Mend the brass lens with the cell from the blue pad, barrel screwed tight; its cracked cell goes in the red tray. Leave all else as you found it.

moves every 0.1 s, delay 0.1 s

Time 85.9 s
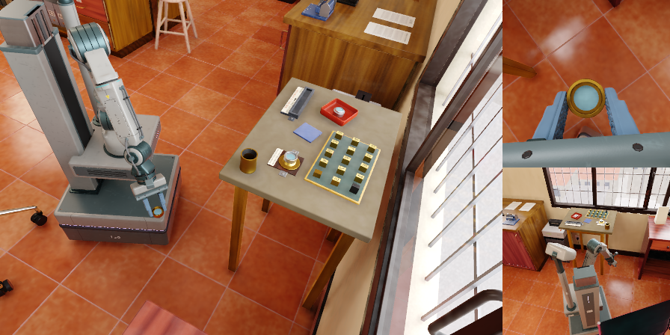C547 R439746416525590464416501445040e392622477

R500480500e500480500
R500477500e498478500
R500475500e495478501
R500473500e493478502
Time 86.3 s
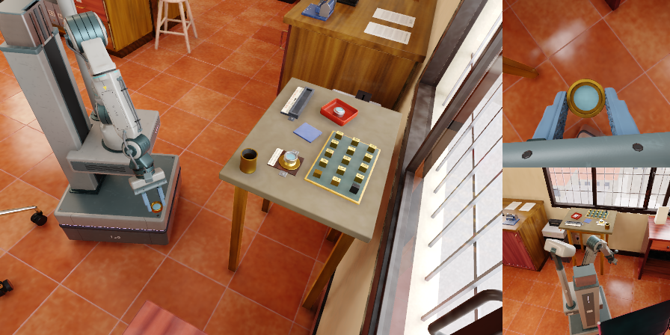C547 R439738416525590464416501445040e392614477

R500476500e497478501
R500478500e499478500
R500479500e501479500
R500479500e500479500
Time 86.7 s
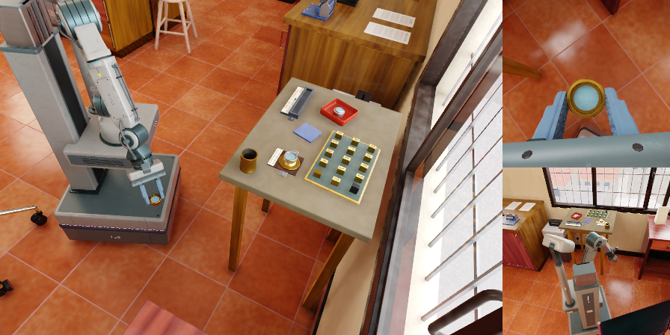C547 R439727416525590464416501445040e390604477

R500479500e500479500
R500478500e499479500
R500479500e500479500
R500479500e500479500
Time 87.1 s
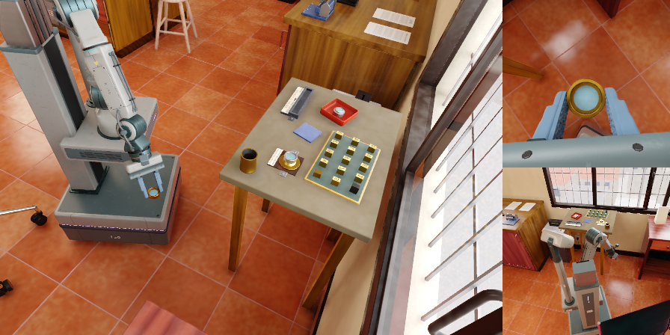C547 R439718416525590464416501445040e390595477

R500480500e501479500
R500480500e501479500
R500478500e499479501
R500478500e499479501
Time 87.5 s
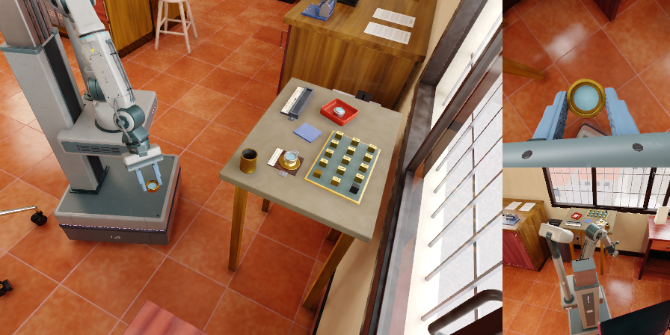C547 R439709416525590464416501445040e390586477

R500479500e500479500
R500481500e501479499
R500479500e499479500
R500478500e499479501
